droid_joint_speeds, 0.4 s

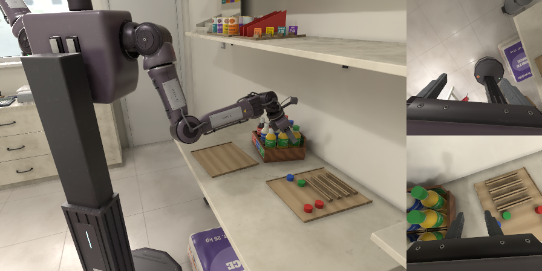R joints -9 17 48 93 -5 -67 34, 335 -692 169, 19 -54 -82, -95 -32 0, 42. L joints -18 137 32 109 -78 44 135, 431 298 507, 0 0 -100, 0 -100 0, 110. Torso joints 936. Base. Camera -700 -607 647, 87 26 -42, 27 -96 -4

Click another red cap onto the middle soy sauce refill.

[-0.12, -0.14, 0.54, -0.22, -0.39, 0.39, -0.10, 0.62, 0.01, 0.00, 0.00, 0.00, 0.00, 0.00, 0.00, 0.00, -0.001, 0.000, 0.000, 0.000]
